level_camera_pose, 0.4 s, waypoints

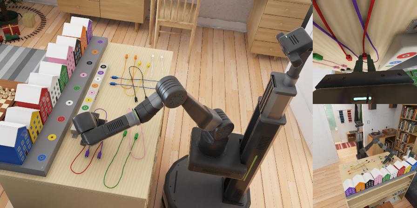R -188 1079 949, 14 74 66, -98 0 20, 12. Base. Camera 1962, 5 70 71, 100 -7 0
R453770487514574566402500520012 B500500500

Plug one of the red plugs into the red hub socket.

R453766487513580559402500521000
